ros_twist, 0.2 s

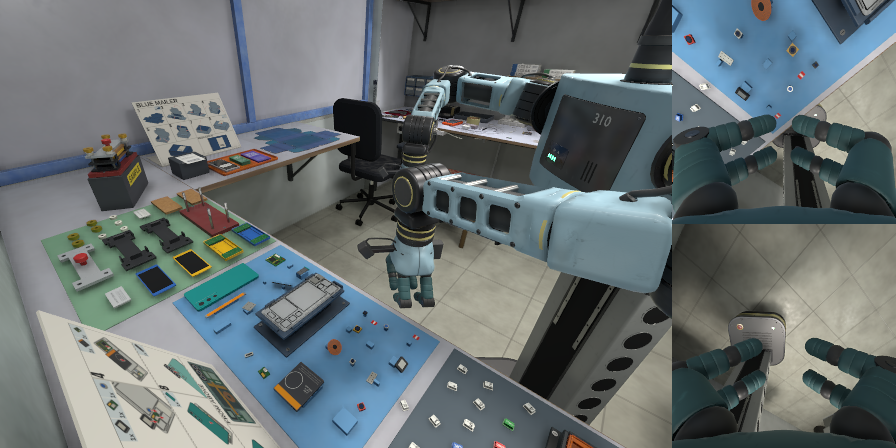R 368 -197 97, 0 1 -100, 5 -100 -1, 37, tips 19 -27 111, 19 26 111, -19 26 111, -19 -26 111. L 438 150 99, 0 0 -100, 7 -100 0, 13, tips 19 14 109, 19 -15 109, -19 -15 109, -19 15 109. Base. Camera 562 566 506, 1 -86 -52, -100 -1 0

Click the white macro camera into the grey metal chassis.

right_twist: {linear: {x: -0.001, y: 0.000, z: -0.002}, angular: {x: 0.00, y: 0.00, z: 0.00}}
right_gripper: {position: 0.036}
right_thumb: {thumb_x: 0.000, thumb_y: 0.000, thumb_z: 0.000}
right_index: {index_x: 0.000, index_y: 0.000, index_z: 0.000}
right_middle: {middle_x: 0.000, middle_y: 0.000, middle_z: 0.000}
right_ring: {ring_x: 0.000, ring_y: 0.000, ring_z: 0.000}
left_twist: {linear: {x: 0.000, y: 0.000, z: 0.000}, angular: {x: 0.00, y: 0.00, z: 0.00}}
left_gripper: {position: 0.013}
left_thumb: {thumb_x: 0.000, thumb_y: 0.000, thumb_z: 0.000}
left_index: {index_x: 0.000, index_y: 0.000, index_z: 0.000}
left_middle: {middle_x: 0.000, middle_y: 0.000, middle_z: 0.000}
left_ring: {ring_x: 0.000, ring_y: 0.000, ring_z: 0.000}
cmd_vel: {linear: {x: 0.153, y: -0.203}, angular: {z: 0.52}}
